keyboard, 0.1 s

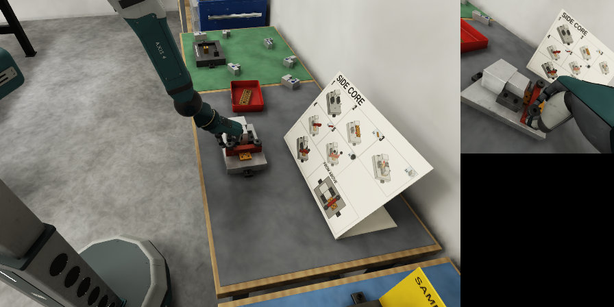R -1 633 652, 0 99 13, 100 0 6, 13, tips 15 26 124, 16 64 125, 7 45 63. Base. Camera 710, 0 72 69, 100 0 0

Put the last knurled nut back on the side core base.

> s1 i3 e5 l1 x13
